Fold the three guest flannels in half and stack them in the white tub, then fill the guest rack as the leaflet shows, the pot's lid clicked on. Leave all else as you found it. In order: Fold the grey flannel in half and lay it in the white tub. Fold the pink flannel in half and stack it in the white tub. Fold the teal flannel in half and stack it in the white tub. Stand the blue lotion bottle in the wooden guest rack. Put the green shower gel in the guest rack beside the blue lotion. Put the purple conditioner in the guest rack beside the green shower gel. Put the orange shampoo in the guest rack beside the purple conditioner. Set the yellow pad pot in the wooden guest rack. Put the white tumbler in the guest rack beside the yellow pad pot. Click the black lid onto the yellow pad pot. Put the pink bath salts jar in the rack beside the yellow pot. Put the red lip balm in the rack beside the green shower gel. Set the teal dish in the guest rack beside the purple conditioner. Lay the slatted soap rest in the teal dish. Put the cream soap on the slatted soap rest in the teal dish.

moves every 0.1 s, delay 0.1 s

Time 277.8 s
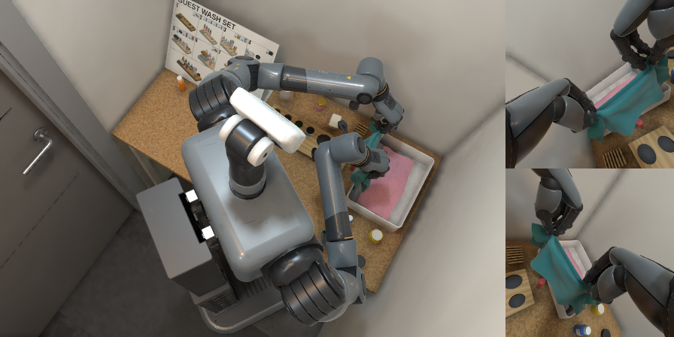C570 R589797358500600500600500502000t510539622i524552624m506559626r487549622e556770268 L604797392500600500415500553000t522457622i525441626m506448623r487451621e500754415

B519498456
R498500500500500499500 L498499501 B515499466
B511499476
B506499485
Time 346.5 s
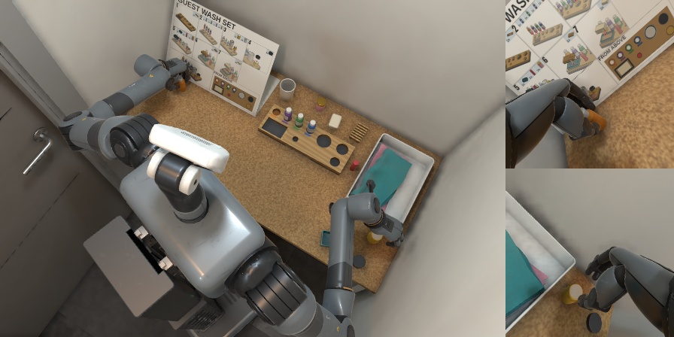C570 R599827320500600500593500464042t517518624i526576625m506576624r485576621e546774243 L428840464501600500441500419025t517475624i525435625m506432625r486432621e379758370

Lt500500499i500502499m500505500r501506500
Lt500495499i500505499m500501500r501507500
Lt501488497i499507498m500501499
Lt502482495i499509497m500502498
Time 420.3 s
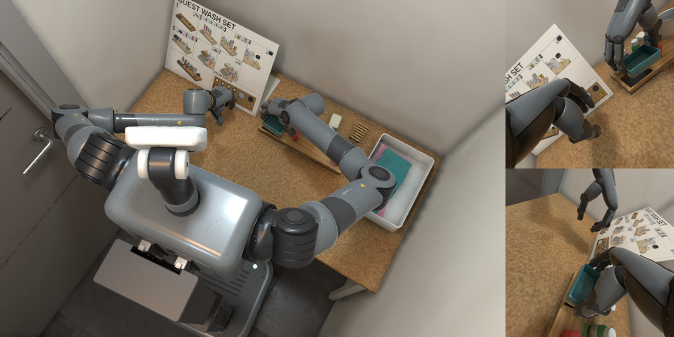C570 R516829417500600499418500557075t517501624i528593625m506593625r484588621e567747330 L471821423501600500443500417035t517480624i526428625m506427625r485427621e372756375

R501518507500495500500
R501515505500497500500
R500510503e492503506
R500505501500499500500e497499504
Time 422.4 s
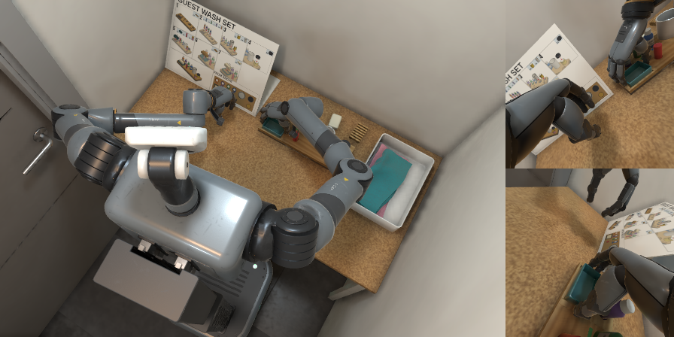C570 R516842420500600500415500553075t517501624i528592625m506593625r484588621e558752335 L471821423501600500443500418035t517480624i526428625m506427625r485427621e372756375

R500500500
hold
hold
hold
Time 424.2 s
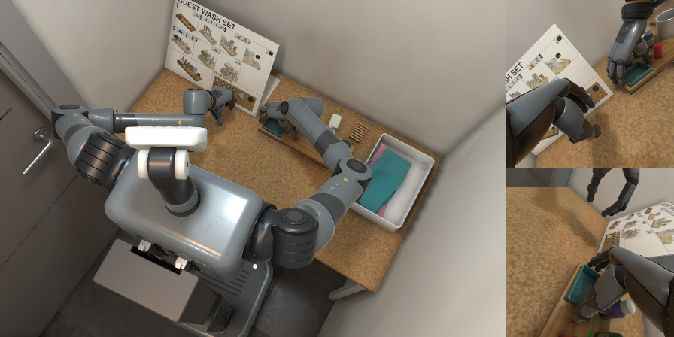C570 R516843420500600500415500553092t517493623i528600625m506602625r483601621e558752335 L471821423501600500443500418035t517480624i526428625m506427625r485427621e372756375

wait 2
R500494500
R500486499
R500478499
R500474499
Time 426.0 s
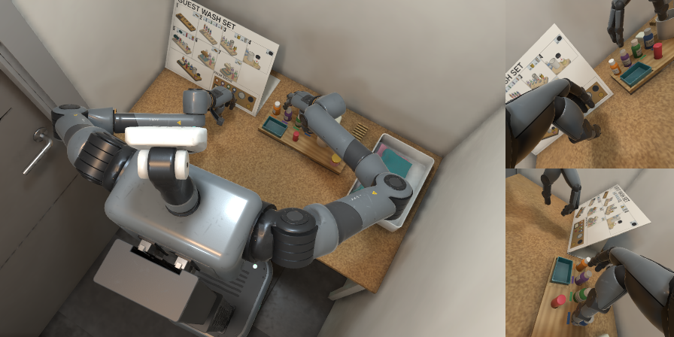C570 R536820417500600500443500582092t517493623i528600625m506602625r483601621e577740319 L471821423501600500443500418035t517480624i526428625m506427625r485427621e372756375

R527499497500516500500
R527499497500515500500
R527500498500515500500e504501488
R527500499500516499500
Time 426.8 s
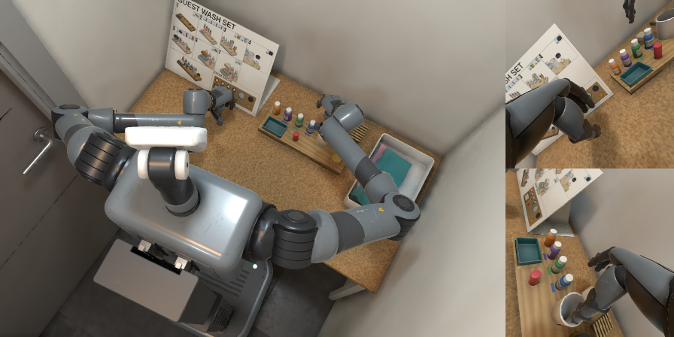C570 R561820416500600500491500600092t517493623i528600625m506602625r483601621e580744308 L471821423501600500443500418035t517480624i526428625m506427625r485427621e372756375

R527502501500516499500
R527503501500516500500
R528502501500516500500
R527502501500516500500
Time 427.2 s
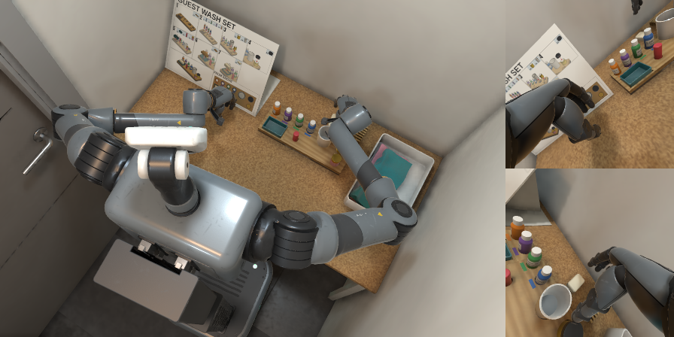C570 R571821416500600500512500599092t517493623i528600625m506602625r483601621e579746307 L471821423501600500443500418035t517480624i526428625m506427625r485427621e372756375

R527503501500515499500
R527504501500515499500
R525506501500515499500
R522509501500513500500
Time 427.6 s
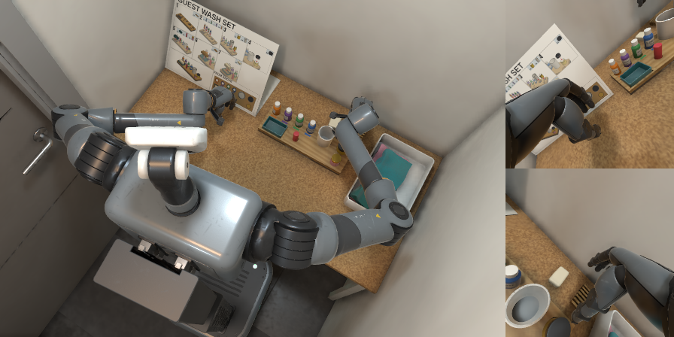C570 R584823417500600500538501593092t517493623i528600625m506602625r483601621e577750308 L471821423501600500443500418035t517480624i526428625m506427625r485427621e372756375

R519516501500511500500e493507508
R515523501501509499500e491509509
R511525501501506499500e489511509
R507524500500504500500
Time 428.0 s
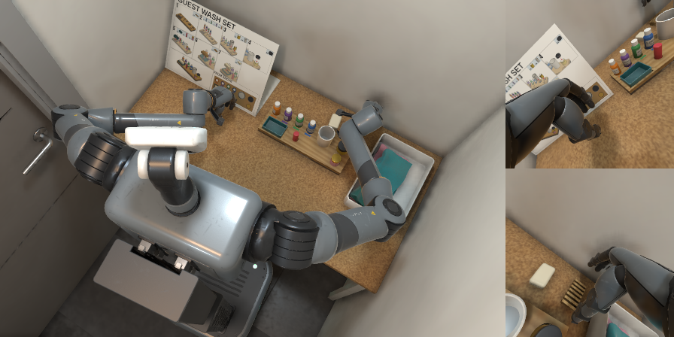C570 R592829417500600500551500586092t517493623i528600625m506602625r483601621e574752310 L471821423501600500443500418035t517480624i526428625m506427625r485427621e372756375

R505518500
R503512500500501499500
R501506500500501499500
R500502500
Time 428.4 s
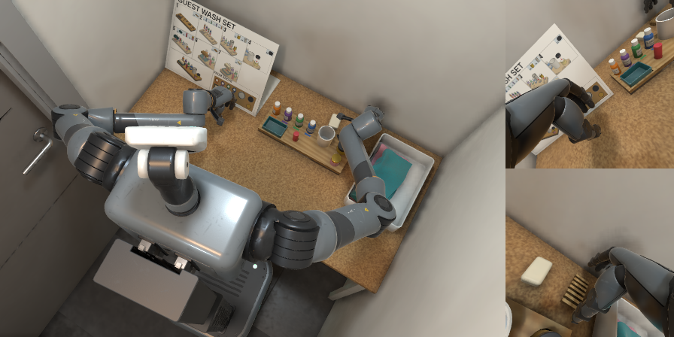C570 R594837418500600500554500584092t517493623i528600625m506602625r483601621e570756313 L471821423501600500443500418035t517480624i526428625m506427625r485427621e372756375

hold
hold
R500502500t500503500i500497500m500497500r500497500
R500506501t500504501i500498500m500499500
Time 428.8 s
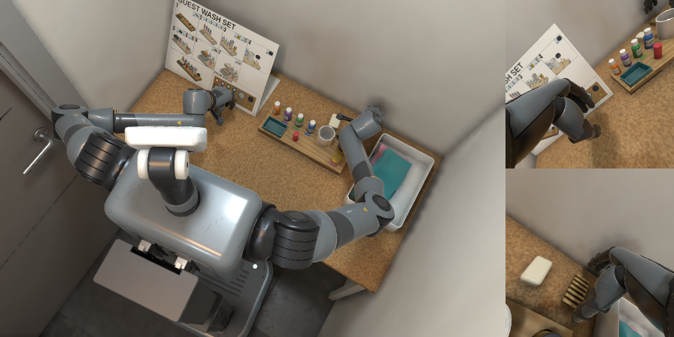C570 R594838418500600500555500584091t517493623i528599625m506601625r483600621e570756314 L471821423501600500443500418035t517480624i526428625m506427625r485427621e372756375

R500510501t500509502i500496501m500498500
R499511501t500501500i500499500
R500512500500501500500t500505500i500497500m500498500
R500513500t500509501i500495501m500496501
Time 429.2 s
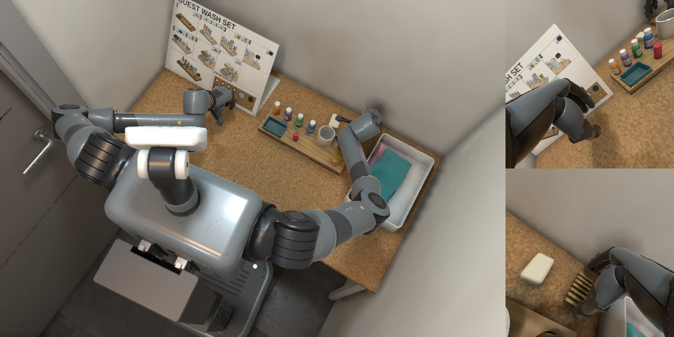C570 R594843418500600500555500584082t517499624i528596625m506599625r483598621e567758316 L471821423501600500443500418035t517480624i526428625m506427625r485427621e372756375

R500513500t500497499i500501500m500499500
R500512500
R500509500
R500506500
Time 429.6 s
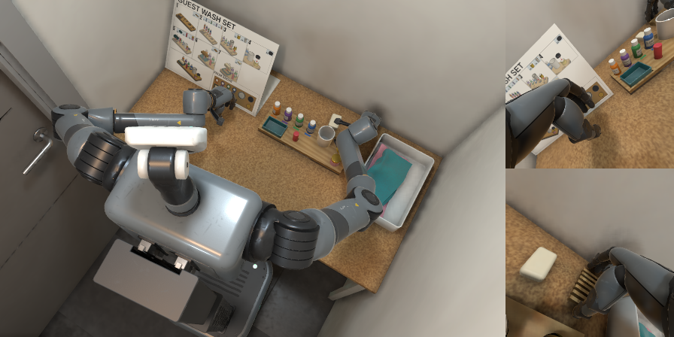C570 R594847418500600499555500583083t517498624i528596625m506598625r483598621e564760318 L471821423501600500443500418035t517480624i526428625m506427625r485427621e372756375

Rt500499500
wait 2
Rt500505500i500497500m500495500r500495500
hold
Ri500497500m500495500r500495500
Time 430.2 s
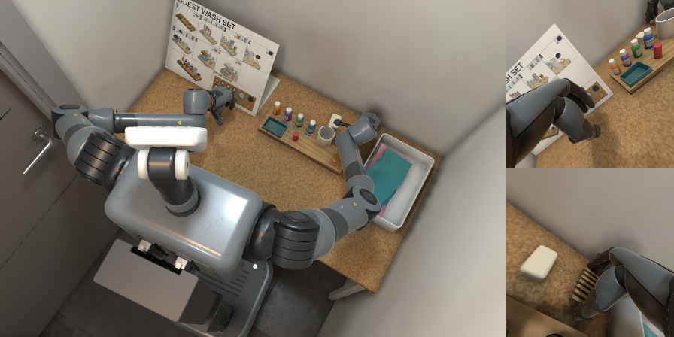C570 R594848418500600500555500583083t517497624i528596625m506597625r483597621e563761319 L471821423501600500443500418035t517480624i526428625m506427625r485427621e372756375

Rt500505500i500497500m500495500r500495500
Rt500505500m500495500r500495500
Rt500505500i500497500m500495500r500495500
Rt500505500i500497500m500495500r500495500
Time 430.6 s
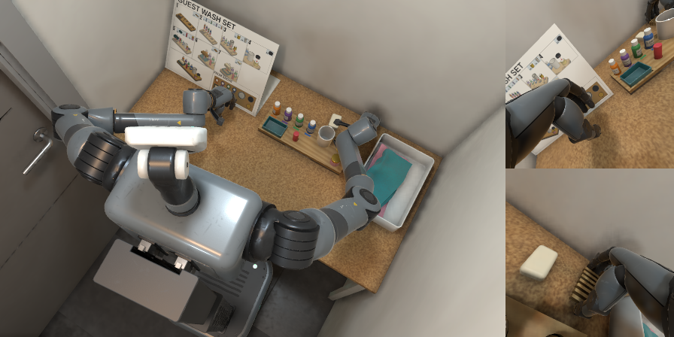C570 R594848418500600500555500583071t517503624i528592625m506590625r484590621e563761319 L471821423501600500443500418035t517480624i526428625m506427625r485427621e372756375

Rt500499500m500499500r500495500
Rt500499500i500497500r500495500
Rr500495500
Ri500497500r500495500
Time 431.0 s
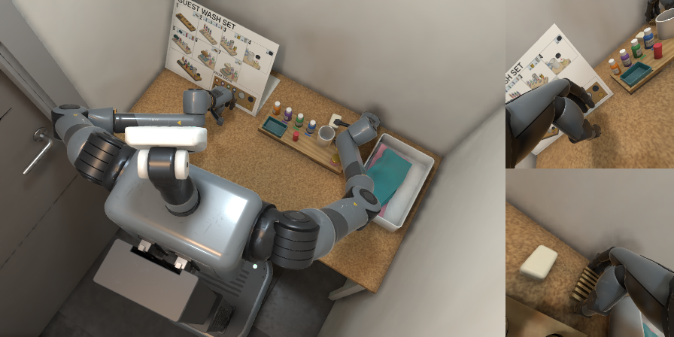C570 R594848418500600500555500583069t517504624i527589625m506589625r484584621e563761319 L471821423501600500443500418035t517480624i526428625m506427625r485427621e372756375

Rt500502500i500501500r500501500
Rt500507500i500499500m500498500
Rt500511500i500497500m500497500
Rt500513500i500494500m500496500
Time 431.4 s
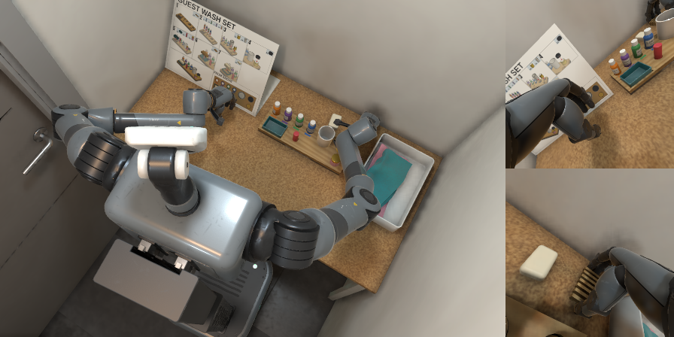C570 R594848418500600500555500583067t517505623i527589625m506589625r484583621e563761319 L471821423501600500443500418035t517480624i526428625m506427625r485427621e372756375

Rt501511500
Rt501512500i499492500m500494499r500499500
hold
hold
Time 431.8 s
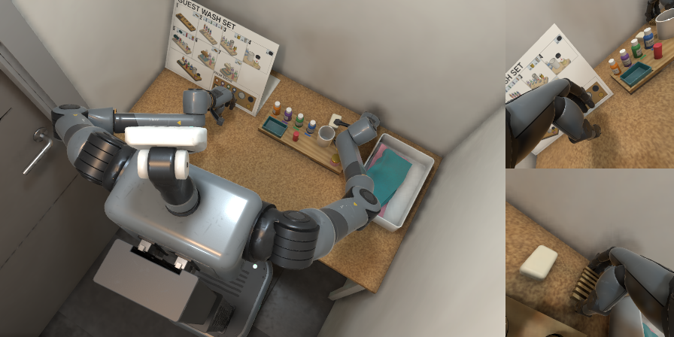C570 R594848418500600500555500583065t516506624i527588625m506588625r484583621e563761319 L471821423501600500443500418035t517480624i526428625m506427625r485427621e372756375

Rt501506500i500497500m500497500
Rt500501500i500501500m500501500r500501500
Rt500499500r500502500
Rt500499500i500502500m500502500r500503500
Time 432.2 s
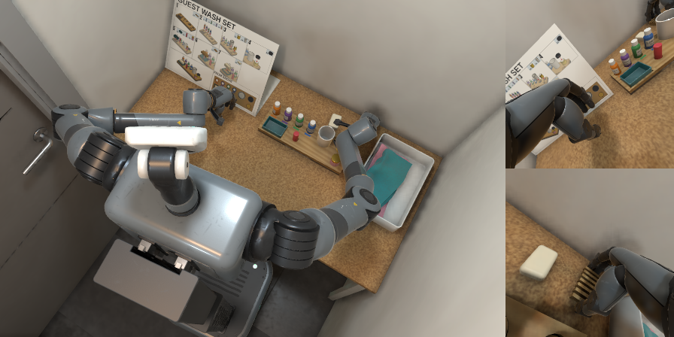C570 R594849418500600500555500583068t516505623i527589625m506589624r484584621e563761319 L471821423501600500443500418035t517480624i526428625m506427625r485427621e372756375

Rt500498500i500502500m500502500r500503500
Rt500497500i500503500m500503500r500503500
Rt500496500i500503500m500503500r500504500
Ri500501500r499508500
Ri500501500
hold
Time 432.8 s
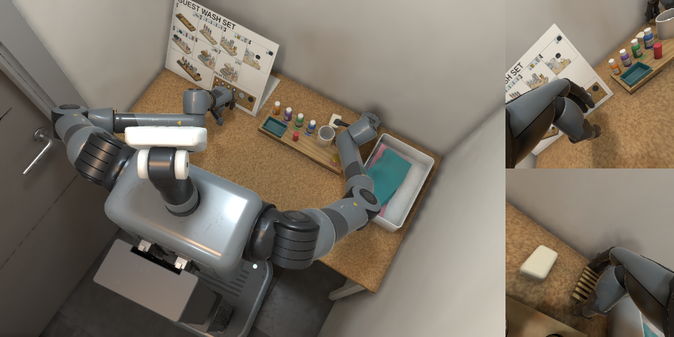C570 R594848418500600500555500583076t516501623i528593625m506593624r483591621e563761319 L471821423501600500443500418035t517480624i526428625m506427625r485427621e372756375

hold
hold
R500499500
R499497500
R499496500
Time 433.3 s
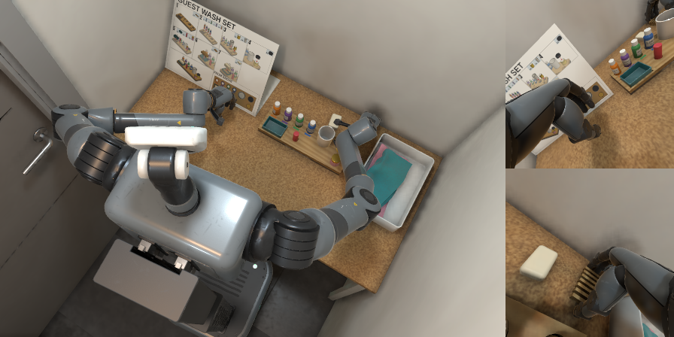C570 R594848418500600500555500583076t516500623i528593625m506593624r483594621e564760318 L471821423501600500443500418035t517480624i526428625m506427625r485427621e372756375

hold
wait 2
Rt501506500i500496500m500495500r500495500
hold
Ri500496500m500495500r500495500
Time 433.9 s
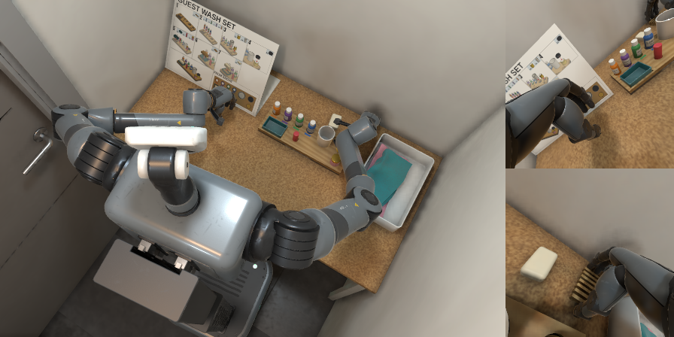C570 R594847418500600500555500583072t517503623i528591625m506591624r483591621e564760318 L471821423501600500443500418035t517480624i526428625m506427625r485427621e372756375

Rt500505500i500496500m500495500r500495500
Rt499500500i500496500m500500501r500495500
Rt500503500i500499500m500499500
Rt500508500i500498500
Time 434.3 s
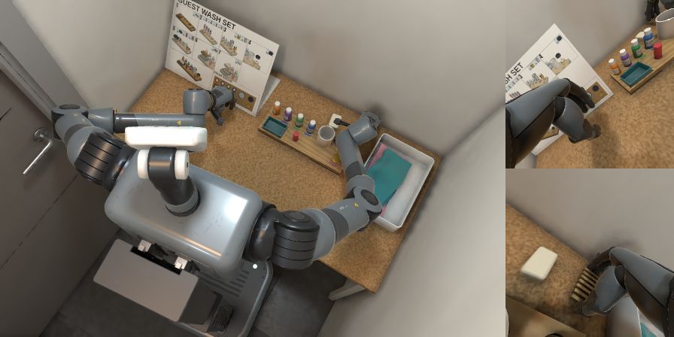C570 R594847418500600500555500583068t517504623i527588625m506589625r484585621e564760318 L471821423501600500443500418035t517480624i526428625m506427625r485427621e372756375

Rt501513500i500497500m500497499
Ri500495500
Ri499493500m500495499r500498500
Rm500494500
